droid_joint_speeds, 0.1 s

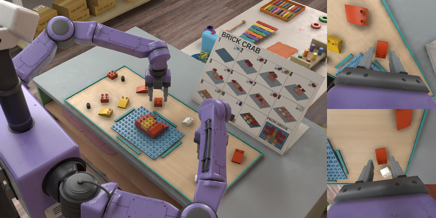R joints 81 60 108 103 -48 -125 -109, 502 -279 57, 0 0 -100, 28 -96 0, 46. L joints 116 13 55 72 98 88 68, 581 72 42, 0 0 -100, 74 -67 0, 46. Torso joints 605. Base. Camera -112 -772 1004, 47 55 -68, 76 -65 0

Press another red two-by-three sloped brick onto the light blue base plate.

[0.00, 0.00, 0.00, 0.00, 0.00, 0.00, -0.01, 0.51, -0.04, -0.01, 0.00, 0.00, -0.01, -0.04, 0.03, 0.51, 0.000, 0.000, 0.000, 0.00]
